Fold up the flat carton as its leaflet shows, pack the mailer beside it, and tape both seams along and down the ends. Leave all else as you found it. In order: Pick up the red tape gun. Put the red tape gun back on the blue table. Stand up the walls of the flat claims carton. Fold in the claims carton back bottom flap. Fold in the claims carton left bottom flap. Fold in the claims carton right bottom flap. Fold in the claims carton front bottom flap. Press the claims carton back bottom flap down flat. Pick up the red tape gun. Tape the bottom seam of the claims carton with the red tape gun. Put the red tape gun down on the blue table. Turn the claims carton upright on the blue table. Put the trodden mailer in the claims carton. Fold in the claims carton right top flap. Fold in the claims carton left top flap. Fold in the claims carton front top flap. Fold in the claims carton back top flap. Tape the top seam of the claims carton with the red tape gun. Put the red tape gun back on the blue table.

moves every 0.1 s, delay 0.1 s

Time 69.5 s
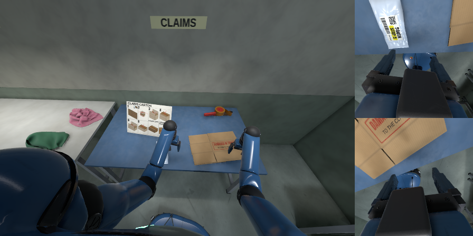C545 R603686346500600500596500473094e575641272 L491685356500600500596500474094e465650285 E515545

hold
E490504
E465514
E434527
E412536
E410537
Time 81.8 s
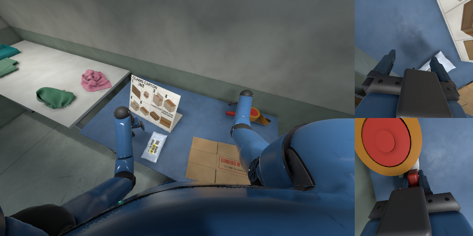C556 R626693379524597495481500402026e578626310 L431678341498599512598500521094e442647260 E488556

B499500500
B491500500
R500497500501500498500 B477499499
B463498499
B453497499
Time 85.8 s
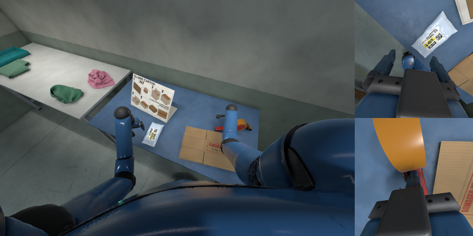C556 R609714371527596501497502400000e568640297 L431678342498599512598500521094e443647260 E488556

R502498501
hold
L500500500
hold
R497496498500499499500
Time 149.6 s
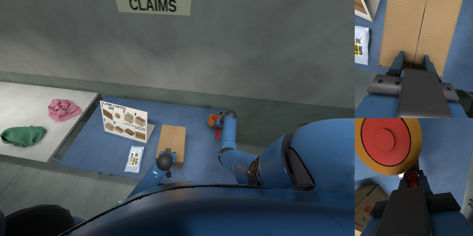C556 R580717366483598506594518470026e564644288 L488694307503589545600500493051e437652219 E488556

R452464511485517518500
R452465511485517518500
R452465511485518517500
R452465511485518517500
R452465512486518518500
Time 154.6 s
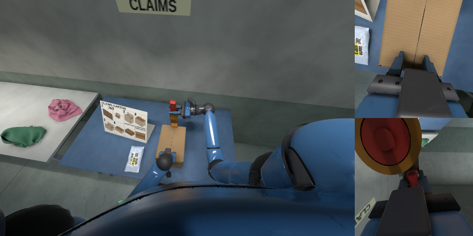C556 R489647359404525516490521403026e550650273 L488694308503589546600500493051e437652219 E488556

R498509484504500499500
R498509483504499499500
R498509483503499499500
R497509483503500499500
R497509482503500499500
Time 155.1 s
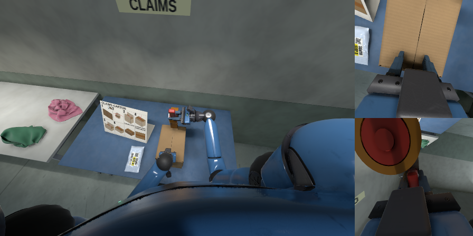C556 R489647350405524519490535407026e551652262 L488694308503589546600500493051e437652219 E488556

R498508482502500500500
R498508483502500500500
R497508483503500499500
R497507484502499499500 L497510501499501500505
R499506490500499500500 L495504503500510499500
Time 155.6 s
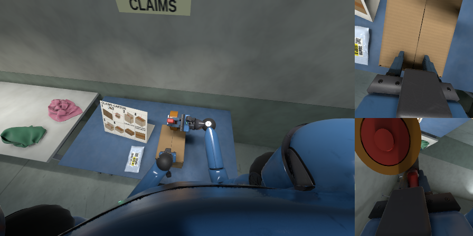C556 R488649341405522522490546412026e552653249 L488694307503589546600500493051e437652219 E488556

L493497506501520498512
L491493509503528497500
L490491510504533497513
L490492508504535496500
L490494507504535496506
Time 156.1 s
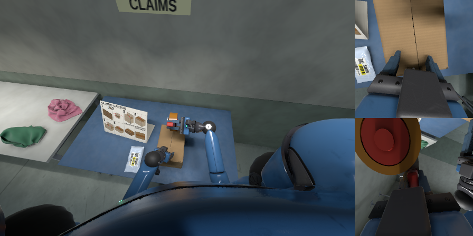C556 R487649336405522522491549413026e553652245 L485691310525587543589498454069e439651212 E488556

L489496507505536497500
L488498507505537497500
L487500507505538496500
L487501507505537496500
L487505506504530497500
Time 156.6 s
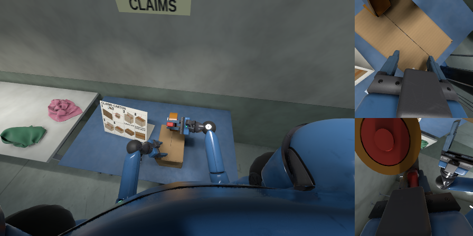C556 R487649336405522522491549413026e552652246 L478690313555581521538499407075e446652221 E488556

L489509505503522499500
L494511503501512500500
L498512501
L500511501
L500512501
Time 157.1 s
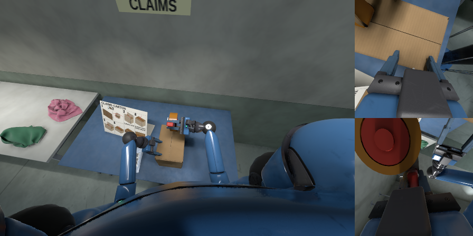C556 R487649336405522522491549413026e553652245 L474693315563578504503502400075e446653234 E488556

hold
hold
hold
hold
L501511502 B499500500
L501511504 B497501500
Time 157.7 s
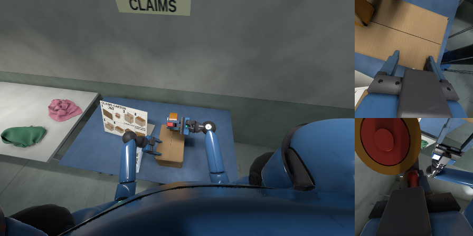C556 R487649337405522522491549413026e552652246 L473694316563578503504501400075e445653236 E488556

L501511505 B496501500
L501511506 B495502500
R499504502 L501511507 B494502500
L501511509 B493502500
L502511510 B492503500
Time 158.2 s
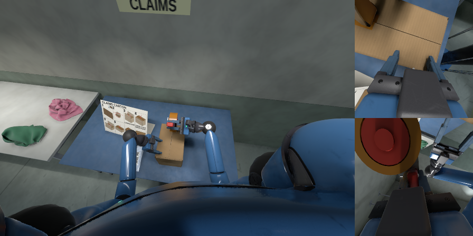C556 R487649337405522522491550414026e552652246 L473694318563578503504501400075e445652238 E488556

L502511511 B491503500
L502511512 B490503500
L502511514 B489504500
L503511515 B488505500
L502511516 B487504500
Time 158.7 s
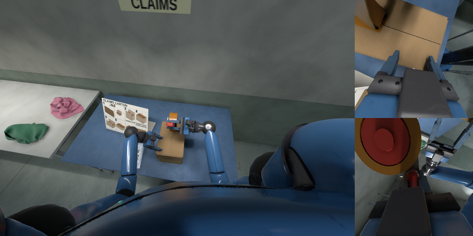C556 R487649337405522522491549413026e552652246 L474694324563578503503500400075e445652244 E488556

L502511516 B486504500
L503511517 B486505500
L503511517 B485505500
L502511518 B485505500
L503511518 B485505500
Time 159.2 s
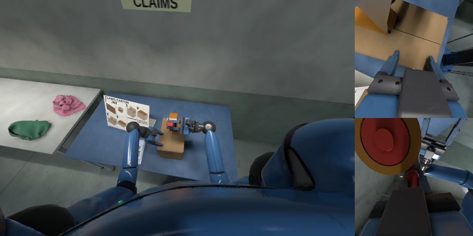C556 R487649337405522522491549413026e552652246 L475694332563578503503501400075e444650252 E488556

L503511518 B485505500
L502511519 B484505500
L502511519 B484505499
L503511518 B485505499
L503511518 B485505500
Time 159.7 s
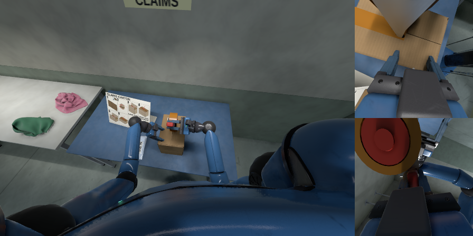C556 R487649337405522522491549413026e552652247 L476694341563578503504500400075e444648261 E488556

L503511518 B485505500
L503511518 B486505500
L503511517 B486505500
L502511516 B487504500
L502511515 B488504500
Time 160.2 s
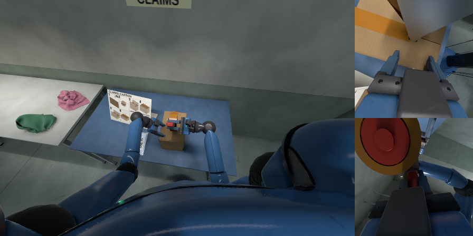C556 R487649337405522522491549413026e552652247 L477694350563578503503501400075e444644270 E488556

L502512515 B489504500
L502511514 B489503500
L502511513 B490503500
L502511512 B491503500
L502511510 B492503500
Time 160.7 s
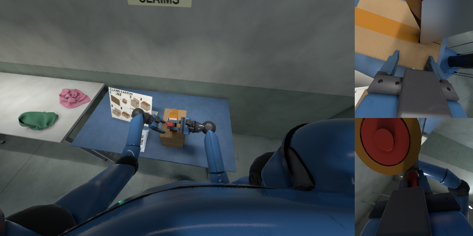C556 R487649337405522522491549413026e553652247 L478694357563578503503501400075e444640277 E488556

L501511509 B494502500
L501511507 B495502500
L501511506 B496501500
L501511505 B497501500
hold
